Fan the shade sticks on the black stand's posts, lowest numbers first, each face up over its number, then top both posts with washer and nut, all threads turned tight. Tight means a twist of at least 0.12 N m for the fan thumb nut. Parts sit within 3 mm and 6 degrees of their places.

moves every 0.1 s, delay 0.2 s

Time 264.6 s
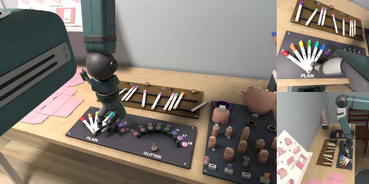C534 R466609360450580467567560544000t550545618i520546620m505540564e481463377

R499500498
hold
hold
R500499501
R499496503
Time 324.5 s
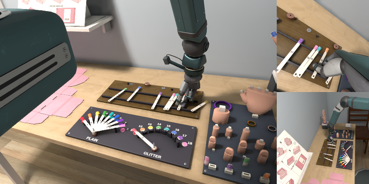C534 R536613390468583455549556567000t544547618i521545619m505540563e511477360

R499493500
R499493500
hold
hold
hold
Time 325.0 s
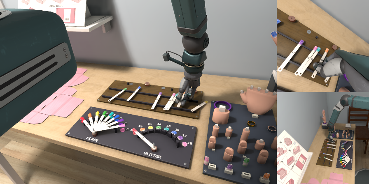C534 R536610390468583455549556567000t544549617i521546620m505540563e511474360

R499489498500499500500
R496479494499497500500
R488480485498491501500
R480488475498485502500
R477495471497483502500
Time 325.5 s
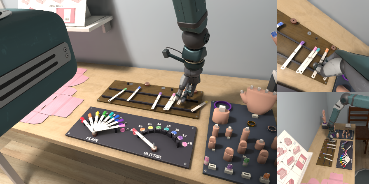C534 R535605388469583453547556568000t544549617i521546620m505540563e510467359

R476498470498482502500
R476500469498482502500
R476500469498482502500
R476500469498482502500
R476500469498482503500
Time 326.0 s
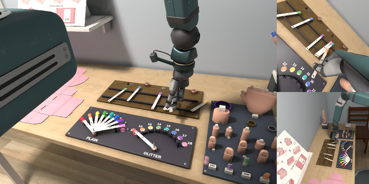C534 R522603371485580442520560577000t544549617i521546620m505540563e509459358

R476500469498482503500
R476501469498482503500
R477502470498483503500
R479505473498485503500
R486510482499490502500
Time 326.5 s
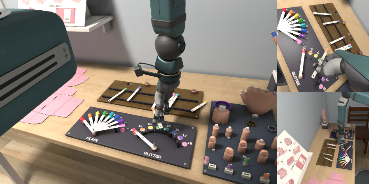C534 R512603356500578437495563578000t544549617i521546620m505540563e508457357

R493513491500494501500
R498509497
hold
hold
hold
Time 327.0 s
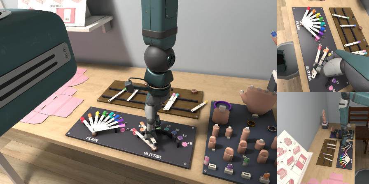C534 R507607349507577437483563575000t544549617i521546620m505540563e509460358

R499501502500500500500
R498502503500499500500
R498503502
R500503500
R501503500
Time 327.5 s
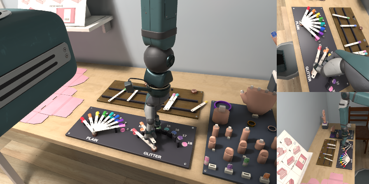C534 R506608350507577437482563575000t544549617i521546620m505540563e508461359

R501503500
R500503500
R500502500
R500502500
R500502500
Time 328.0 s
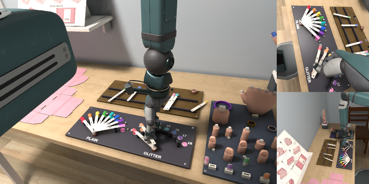C534 R506609350507577437482563575000t544549617i521546620m505540563e509462359

hold
hold
hold
R500502500
R501503500500501500500
R501504500
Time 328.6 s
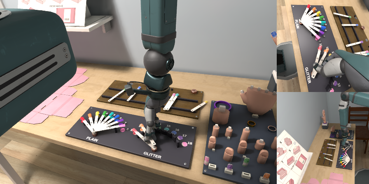C534 R506610350507577437482563575000t544549617i521546620m505540563e509463359

R500503500
R500502500
hold
hold
Rt500498501
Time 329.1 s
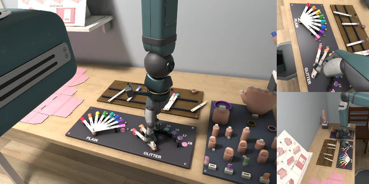C534 R507611350507577437483563575000t544549617i521546620m505540563e509465359

hold
Rt500497501
R500500501t500499500
hold
R500500500t500501500
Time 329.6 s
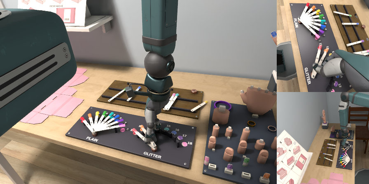C534 R507611350507577437483563575000t545547617i521546620m505540563e509465359

Rt500502500
hold
hold
hold
Rt501494503
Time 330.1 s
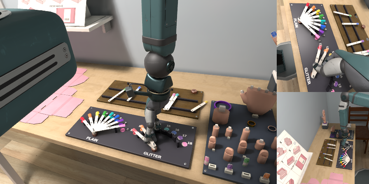C534 R507611350507577437483563576000t545548617i521546620m505540563e509465359

hold
Rt501494502
Rt503498500
R501500501t504502498
hold
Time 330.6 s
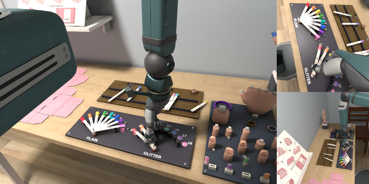C534 R507611350507577437483563575000t548542620i521546620m505540563e509465359

hold
hold
hold
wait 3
R502489501500501500500
R504478503500503500500
